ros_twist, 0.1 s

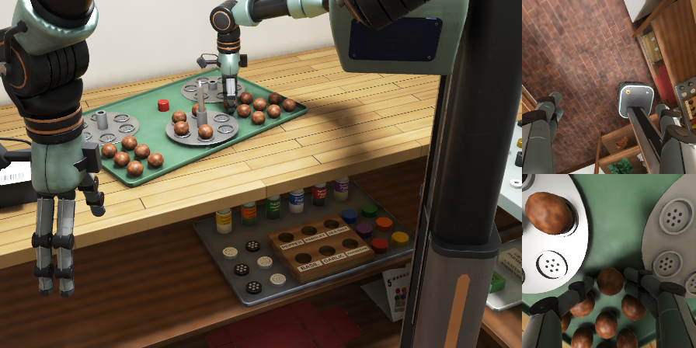R 372 -589 887, -1 0 -100, 17 -98 0, 42, tips 0 -30 146, 12 29 147, -12 29 146. L 419 366 1153, 0 0 -100, 0 -100 0, 126, tips 0 75 145, 12 -74 147, -12 -74 147. Base. Camera 143 951 1620, 8 -85 -52, -100 -9 -1

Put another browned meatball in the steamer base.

right_twist: {linear: {x: 0.000, y: 0.000, z: 0.000}, angular: {x: 0.00, y: 0.00, z: 0.00}}
right_gripper: {position: 0.039}
right_thumb: {thumb_x: 0.000, thumb_y: 0.028, thumb_z: 0.000}
right_index: {index_x: 0.000, index_y: -0.024, index_z: 0.000}
right_middle: {middle_x: 0.000, middle_y: -0.021, middle_z: 0.000}
left_twist: {linear: {x: 0.000, y: 0.000, z: 0.000}, angular: {x: 0.00, y: 0.00, z: 0.00}}
left_gripper: {position: 0.126}
left_thumb: {thumb_x: 0.000, thumb_y: 0.000, thumb_z: 0.000}
left_index: {index_x: 0.000, index_y: 0.000, index_z: 0.000}
left_middle: {middle_x: 0.000, middle_y: 0.000, middle_z: 0.000}
cmd_vel: {linear: {x: 0.000, y: 0.000}, angular: {z: 0.00}}
